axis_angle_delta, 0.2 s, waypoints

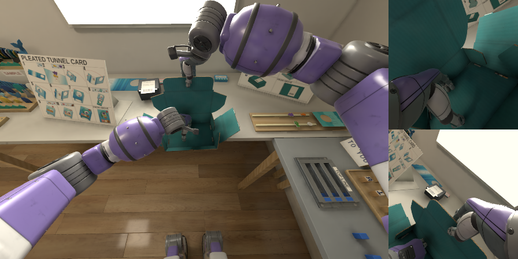R 577 -12 1041, 1 1 -100, 96 28 1, 0, tips 18 44 123, 22 58 126, 4 53 124, -12 49 121. L 511 9 819, -2 0 -100, -96 27 2, 67, tips 15 -7 124, 21 -87 125, 4 -90 126, -12 -87 122. Base. Camera 149 -5 1329, 59 -4 -80, -7 -100 0

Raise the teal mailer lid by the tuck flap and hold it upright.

right position: -0.2 0.1 -0.5; rotation: -0.28 0.96 0.01 0.5; thumb: 0.5 2.8 -1.6; index: -0.2 -1.5 -0.6; middle: 0.1 -0.8 -0.3; ring: 0.0 -0.2 -0.1
left position: -0.9 0.4 2.4; rotation: 0.18 0.67 0.72 3.8; gripper: 6.3; thumb: 0.0 0.0 0.0; index: 0.0 0.0 0.0; middle: 0.0 0.9 0.0; ring: 0.0 0.0 0.0
base: 0.0 0.0 0.0
